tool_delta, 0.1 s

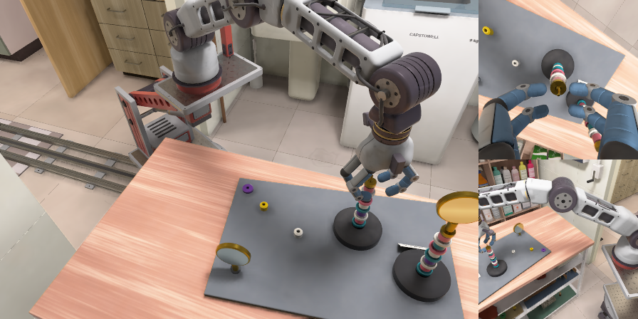R 228 573 457, 1 100 0, 99 -1 16, 30, tips 19 -23 131, 18 23 131, -18 23 131, -18 -23 131. Base. Camera 1607, -5 71 70, 100 7 0

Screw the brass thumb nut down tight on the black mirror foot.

R503509500500501443499t500499500i500500500m500500500r500500500 B500500500
